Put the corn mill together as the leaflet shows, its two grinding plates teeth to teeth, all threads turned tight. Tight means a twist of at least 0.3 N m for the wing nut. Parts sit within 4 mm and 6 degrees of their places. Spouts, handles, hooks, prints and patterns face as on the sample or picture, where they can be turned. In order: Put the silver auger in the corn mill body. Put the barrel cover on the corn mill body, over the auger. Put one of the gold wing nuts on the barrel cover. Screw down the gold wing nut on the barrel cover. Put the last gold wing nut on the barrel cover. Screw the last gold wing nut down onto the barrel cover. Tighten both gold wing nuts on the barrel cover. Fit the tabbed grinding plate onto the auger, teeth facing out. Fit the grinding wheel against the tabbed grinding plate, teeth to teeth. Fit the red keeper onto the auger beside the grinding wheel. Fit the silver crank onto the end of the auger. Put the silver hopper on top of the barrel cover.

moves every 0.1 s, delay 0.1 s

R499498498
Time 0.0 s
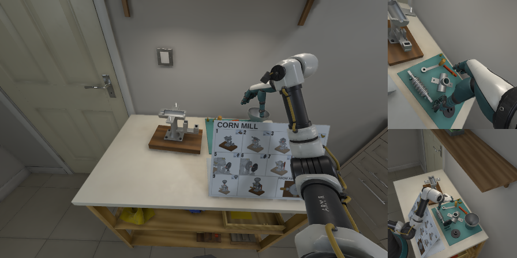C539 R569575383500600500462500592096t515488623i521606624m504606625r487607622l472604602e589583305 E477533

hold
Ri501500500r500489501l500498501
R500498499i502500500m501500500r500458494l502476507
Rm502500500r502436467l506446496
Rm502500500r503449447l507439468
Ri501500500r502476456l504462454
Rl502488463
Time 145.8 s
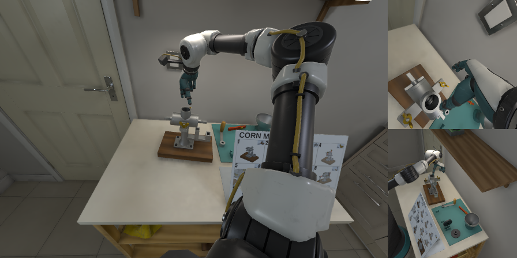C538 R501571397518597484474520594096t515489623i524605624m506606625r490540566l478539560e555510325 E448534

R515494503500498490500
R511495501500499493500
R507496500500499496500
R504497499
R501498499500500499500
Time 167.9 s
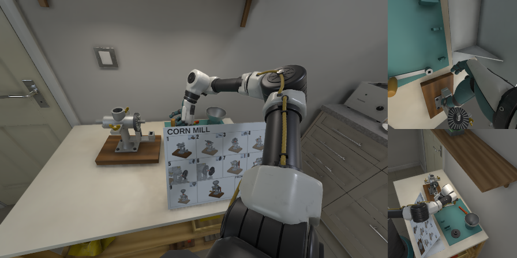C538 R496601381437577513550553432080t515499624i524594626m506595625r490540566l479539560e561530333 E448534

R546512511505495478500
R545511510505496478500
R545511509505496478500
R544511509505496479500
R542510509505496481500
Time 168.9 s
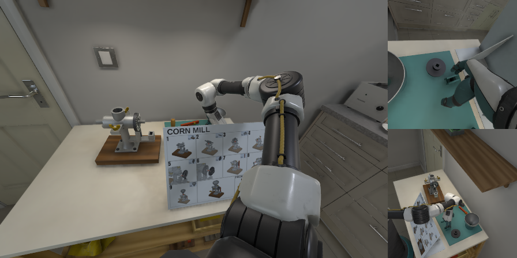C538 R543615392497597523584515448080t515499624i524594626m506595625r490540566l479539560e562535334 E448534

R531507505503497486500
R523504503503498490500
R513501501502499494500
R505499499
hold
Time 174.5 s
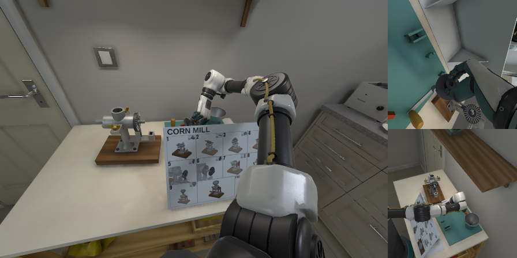C538 R507598386436577506523526406023t515526624i525564625m505564625r490542556l478542551e558536336 E448534

R496496497
hold
R500497498500500501500
hold
Ri496482494m501483492r500501500
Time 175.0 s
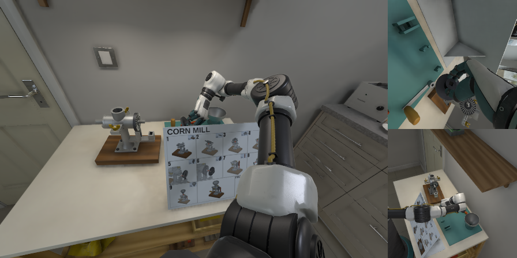C538 R504598386433574506518525405023t515526624i525564625m505564625r490542556l478542551e559537336 E448534

hold
B497497504
R501497497 B492493511
B486488519
B481483526
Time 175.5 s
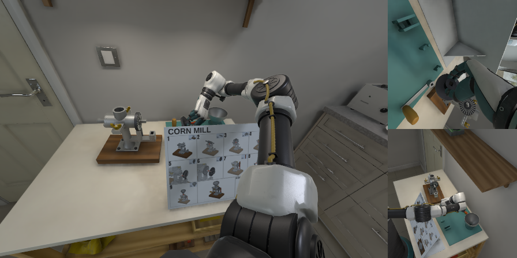C538 R505598386433574506519525405023t516526624i524564626m506564625r490543556l478542551e560537336 E448534

B477478532
B473474537
B470472541
B470472542
B469471544
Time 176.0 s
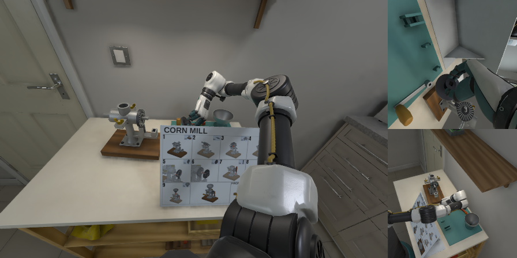C538 R505598386433574506518525405023t516526624i524564626m506564625r490543556l478542551e558537335 E448534

B470471542
B472473540
B475476536
B478479532
B482483525
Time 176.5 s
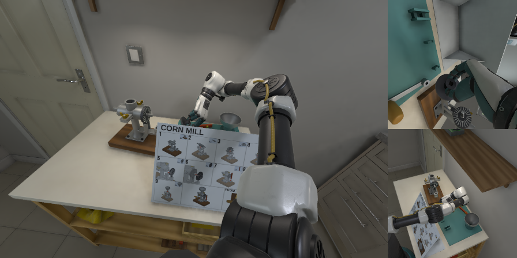C538 R504598386433574506518525405023t516526624i524564626m506564625r490543556l478542551e558537335 E448534

B486488518
B492493510
hold
hold
hold
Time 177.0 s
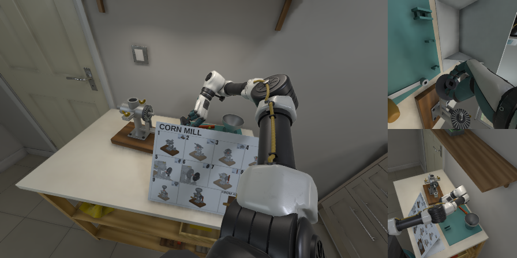C538 R504598386433574506518525405023t516526624i524564626m506564625r490543556l478542551e558537335 E448534

hold
hold
R499496497500501502500
R495495497499502504500
R489493497497504508500
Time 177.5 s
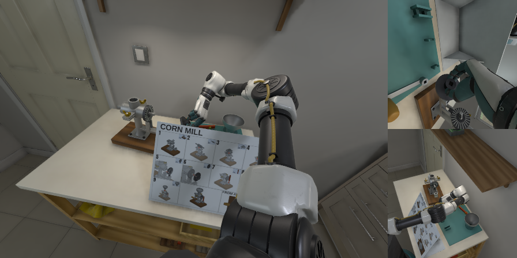C538 R503597386430571507515524404023t516526624i524564626m506564625r490543556l478542551e559537335 E448534

R483492497496505511500
R479491497495506514500
R478490497494507515500
R477490496494508516500
R477491496494508516500
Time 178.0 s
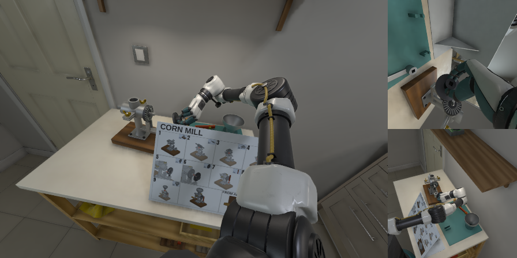C538 R491593386416554509500517401023t516526624i524564626m506564625r490543556l478542551e560539336 E448534

R477492496494508516500
R477493496494508515500t501534486i497482493m499483491
R476494496494508515500
R477496496495508514500
R481498495496507511500
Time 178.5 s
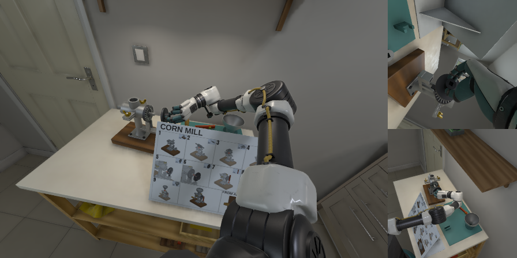C538 R478591385407531518482503402023t516526624i524564625m505564625r490543556l478542551e560541336 E448534

R487499495497505508500
R493498496498503505500
R497497497499501503500
R499497498
hold
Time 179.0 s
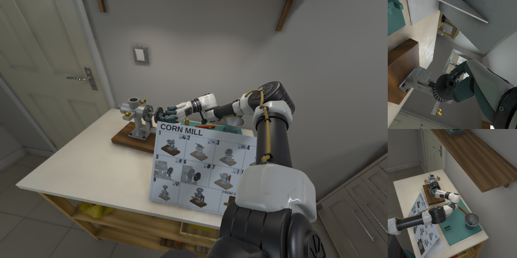C538 R474591385405524522477497403023t516526624i524564625m505564625r490543556l478542551e559542337 E448534

hold
hold
R499497497501501500500
R498497498503501500500
R497497498504500500500
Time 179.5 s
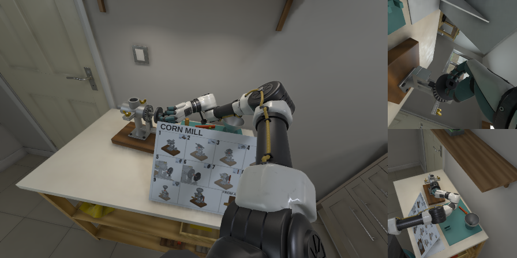C538 R473591385406524523476499403023t516526624i524564625m505564625r490543556l478542551e559542336 E448534

R496497498504500500500
R495498499504500500500t500533487
R495498499504500499500
R496497499
R496496498501501500500
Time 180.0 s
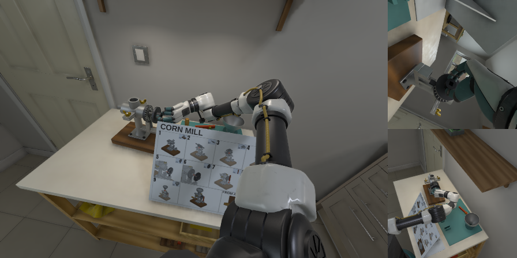C538 R470591385406523524476505403023t515526624i524564625m505564625r490543556l478542551e558540337 E448534

R497497499498501501500
R498497499493500503500
R498498499493500503500
R497497499496500501500
R497496498
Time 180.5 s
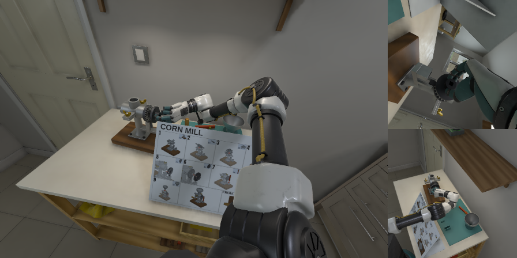C538 R469591386405523523476497403023t515526624i524564625m505564625r490543556l478542551e553539338 E448534

R497497498502500500500
R496497499503500500500
R495497499
R495497499501500500500
R496497499
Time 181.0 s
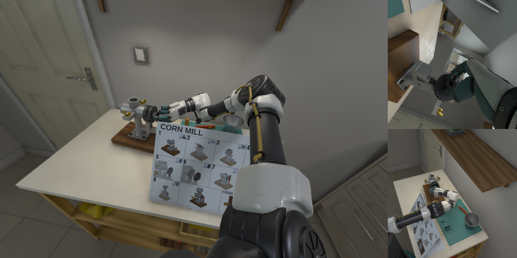C538 R466591386405523523476499403023t515526624i524564625m505564625r490543556l478542551e551538339 E448534

R496497499
R496497499
R496497499
R497497499
R498497499
